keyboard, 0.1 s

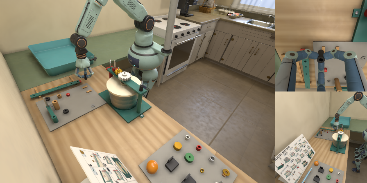R -322 575 807, -1 100 -1, 22 0 -98, 15, tips 0 -16 131, 13 7 131, -13 7 131. Base. Camera 661, 5 64 76, 100 -7 0

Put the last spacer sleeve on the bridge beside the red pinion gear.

> d16 r23 s3 x15 middle 1 -1 0
